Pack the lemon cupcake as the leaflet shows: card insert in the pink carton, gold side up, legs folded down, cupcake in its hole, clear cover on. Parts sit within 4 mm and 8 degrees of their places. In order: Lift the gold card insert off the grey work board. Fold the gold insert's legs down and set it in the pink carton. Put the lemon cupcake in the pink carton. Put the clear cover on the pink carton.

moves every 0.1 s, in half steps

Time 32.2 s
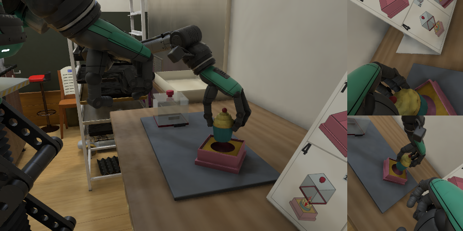C520 R479534348501600502576498565020t517522607i517572607m507543574r490540566l479539559e399478273 L529562393500600500410500543045t515483624i521424625m504423625r488428622l472426609e444526459

L498504501
L497520502
L497536504
L497542504
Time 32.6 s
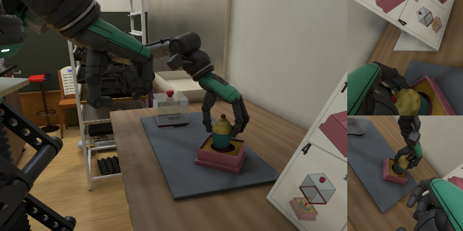C520 R479534348501600502576498565020t517522607i517572607m507543574r490540566l479539559e399478273 L529567393500600500410500543045t515483624i521424625m504423625r488428622l472426609e443527459

L500538500
L499534498
L500528500
L500514500
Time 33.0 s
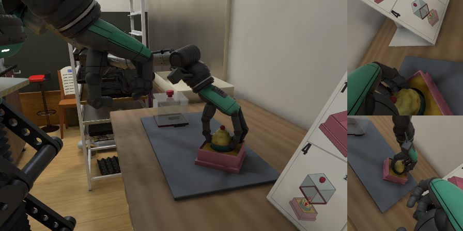C520 R479534348501600502576498565020t517522607i517572607m507543574r490540566l479539559e399478273 L529573393500600500410500543045t515483624i521424625m504423625r488428622l472426609e441529458

Lt501494500i500504500m500502500l500501500
Lt500498500i500501500m500501500l500501500
Lt500501500i500499500m500499500r500499500l500499500
Lt500501500i500499500m500499500r500498500l500498500
Lt500502500i500498500m500498500r500497500l500497500
Lt500502500i500498500m500497500r500497500l500497500
Lt500506500i500495500m500494500r500493500l500493500
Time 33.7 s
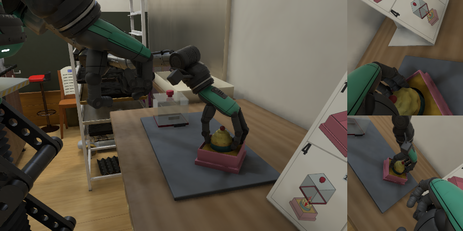C520 R479534348501600502576498565020t517522607i517572607m507543574r490540566l479539559e399478273 L529574393500600500410500543052t515487624i521420625m504419626r488425622l472423609e441529458

Lt500508500i500492500m500493500r500487500l500487500
hold
hold
Lt500503500
Lt500503500
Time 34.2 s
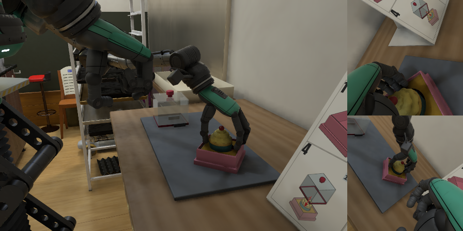C520 R479534348501600502576498565020t517522607i517572607m507543574r490540566l479539559e399478273 L529574393500600500410500543065t515493625i521413625m504413626r488413622l472410609e441529458

hold
Lt501503500
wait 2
L498482501
L497460504t500499500i500503500m500503500r500502500l500505500
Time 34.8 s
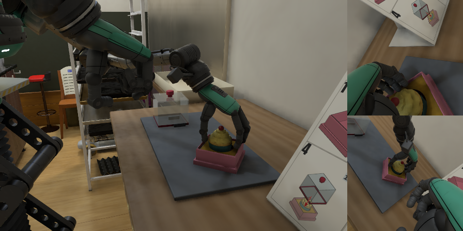C520 R479534348501600502576498565020t517522607i517572607m507543574r490540566l479539559e399478273 L529571393500600500410500543066t515495625i521413625m504413626r488413622l472411609e441529458

L493436513500494500500t500492500i500509500m500509500r500508500l500507500
L484424529500486500500t500489500i500505500m500505500r500510500l500506500
L471436562500480500500t500491500i500505500m500505500r500505500l500506500
L459458590501476502500t500497500i500504500m500504500r500503500e474516576
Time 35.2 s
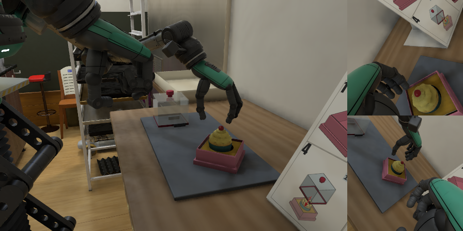C520 R479534348501600502576498565020t517522607i517572607m507543574r490540566l479539559e399478273 L525558402501600500406501534048t515484625i521421625m504421626r488421622l472420609e441529464

L451472605501474502500t500501500i500501500m500501500r500502500
L450472606501472502500t500495499i500503500m500502499
L450472606501474502500t500499500i500501500
L450472606501474502500t500495500i500503500m500503500
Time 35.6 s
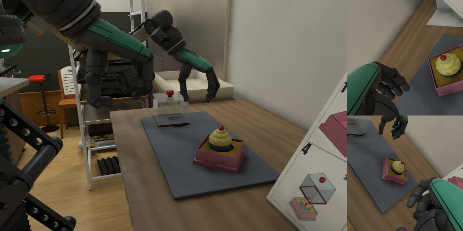C520 R479534348501600502576498565020t517522607i517572607m507543574r490540566l479539559e399478273 L515553424501600500401501515044t515482624i521423625m504423625r488423622l472421609e433532481

L450474606501474502500t500501500i500501500m500501500
L450474606499474503500
L450474606499474503500i500499500m500499500
L450474606501472502500
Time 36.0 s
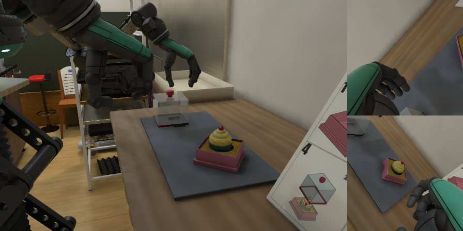C520 R479534348501600502576498565020t517522607i517572607m507543574r490540566l479539559e399478273 L505547445501600499400501497044t515483624i521424625m504424625r488423622l472421609e422533495

L451482601501472502500e447484562
L457492591501474502500
L473512561501478502500
L486528528501486502500
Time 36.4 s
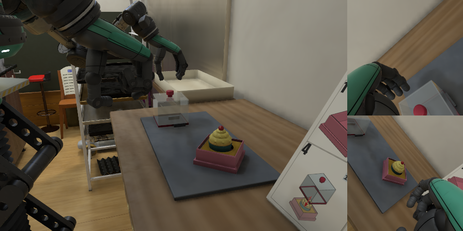C520 R479534349501600502576498565020t517522607i517572607m507543574r490540566l479539559e399478273 L497547461501600500402501480044t515483624i521424625m504424625r488423622l472421609e411531505

L496526509501492502500
hold
L500502500
hold
L500502500t500497500i500503500m500502500r500503500l500504500
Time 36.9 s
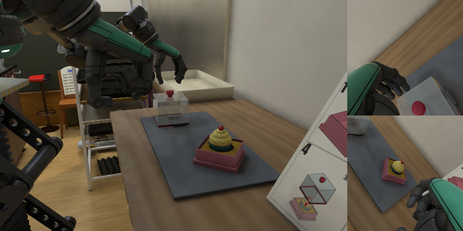C520 R479534348501600502576498565020t517522607i517572607m507543574r490540566l479539559e399478273 L497549461500600500402500478044t515483624i521424625m504424625r488423622l472421609e410531505

L499510498t500495500i500505500m500505500r500505500l500505500
L497522499t500499500i500501500m500500501
L497534499t500495500i500502500m500501500
L500540500t500499500m500502500
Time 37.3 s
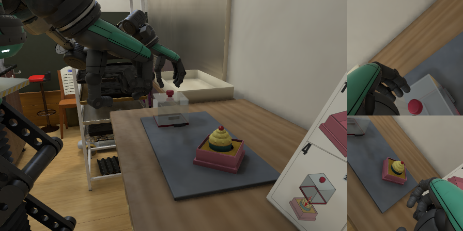C520 R479534348501600502576498565020t517522607i517572607m507543574r490540566l479539559e399478273 L497554461500600500402500478038t515479624i521427625m504426626r488428622l472426609e408532505

L499536498t500496499i500503499
L499526498t500490498i500506499m500504499
L500514500t499501500i500500501m500501500
Li500498501
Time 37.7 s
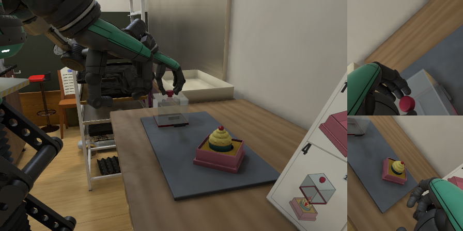C520 R479534348501600502576498565020t517522607i517572607m507543574r490540566l479539559e399478273 L497559461500600500402500478027t515472623i521431625m504430625r488428622l472426609e406534505

hold
Lt500499501i500504500m500503500r500503500l500503500
Lt500492500i500506500m500508500r500509500l500509500
Lt500489500i500506500m500505500r500505500l500508500
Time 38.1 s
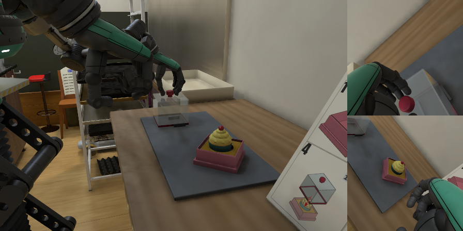C520 R479534348501600502576498565020t517522607i517572607m507543574r490540566l479539559e399478273 L497559461500600500402500478027t515475624i521433626m504433625r488432622l472430609e406534505

L500500500500502500500t500495500i500506500m500505500r500506500
Lt500501500i500503500m500501500r500505500l500504500
Lt501495498i500504499m500503499r500506500l500504500
Lt502488496i499506497m500504498
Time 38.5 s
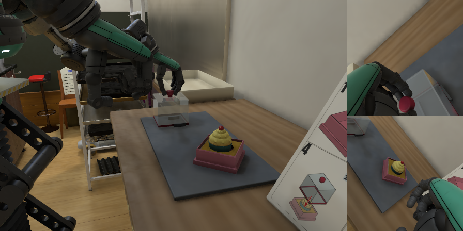C520 R479534348501600502576498565020t517522607i517572607m507543574r490540566l479539559e399478273 L497559461500600500402500479020t515471624i521436626m504435626r488439622l472437609e406534505

Lt502483495i499508497m500505498
Lt501487496i500506498m500504498
Lt501490498l500501500
Lm501504499
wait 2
L500484500
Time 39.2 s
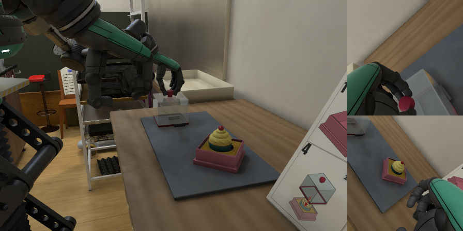C520 R479534348501600502576498565020t517522607i517572607m507543574r490540566l479539559e399478273 L497559461500600500402500479018t515469624i522437625m504435625r488441622l473439609e406534505

L500464500
L501434497500506500500t500489496m500505498
L502414492500512500500t500490497
L510404476500520500500t500488496i499507498
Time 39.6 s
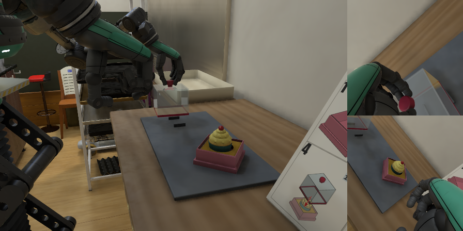C520 R479534348501600502576498565020t517522607i517572607m507543574r490540566l479539559e399478273 L497548460500600500402500482018t515469624i522437625m504435625r488441622l473439609e410531505

L519408457500526500500t501487496
L530428435500528500500t501485495i499508498m500506498
L539450418500528500500
L544474407500526500500i499509498m500507498r500501500l500501500
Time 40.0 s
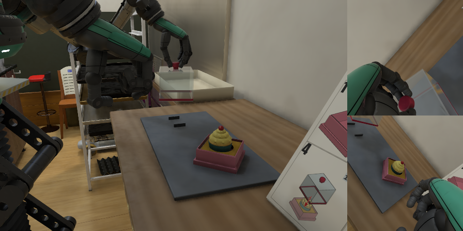C520 R479534348501600502576498565020t517522607i517572607m507543574r490540566l479539559e399478273 L503533448500600500400500501018t515468624i521436625m504435625r488441622l473439609e424528499

L545488401499524498500
L547496400499522498500
L547498400499522498500
L547500400499522498500
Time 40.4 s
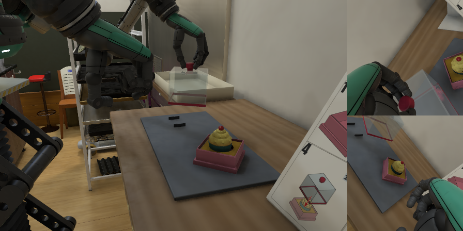C520 R479534348501600502576498565020t517522607i517572607m507543574r490540566l479539559e399478273 L512532428500600500402500518017t515468624i521436626m503436626r488442622l473440609e437525485

L547500400499522498500
L547498400499522498500
L545498401499522498500
L544500407499520498500
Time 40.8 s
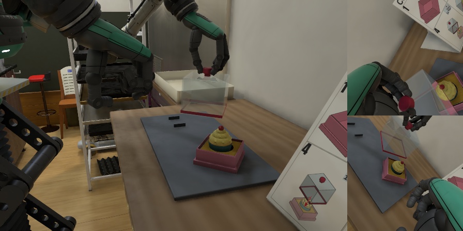C520 R479534348501600502576498565020t517522607i517572607m507543574r490540566l479539559e399478273 L522532407500600501406500533017t515468624i521436626m503436626r488442622l473440609e446520470

L540502416499518498500
L530508439496514497500
L519514464496510497500
L508514486
